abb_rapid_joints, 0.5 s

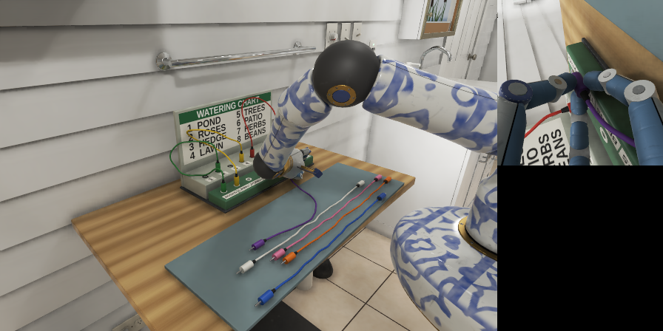R joints -54 65 -37 97 -54 47 -1, 598 7 50, 44 -83 -35, 42 53 -73, 9, tips 0 -13 145, 12 6 146, -11 5 146. Torso joints 517. Base. Camera -53 631 446, 76 -50 -42, -56 -83 -1
MoveAbsJ [-53.8,64.8,-37.1,97.0,-53.5,47.2,-0.7], vmax, fine, tool0;
g_MoveTo 9.3;
Set_thumb [0.0,-12.6,145.2];
Set_index [11.9,5.6,145.7];
Set_middle [-11.0,5.1,146.0];
Set_torso [516.7];
Set_base [0.0,0.0,0.0];

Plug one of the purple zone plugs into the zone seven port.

MoveAbsJ [-51.8,40.2,-39.6,111.3,-55.6,34.6,-6.4], vmax, fine, tool0;
g_MoveTo 0.0;
Set_thumb [0.0,-4.1,141.1];
Set_index [-1.3,-0.8,138.7];
Set_middle [2.1,-1.3,138.0];
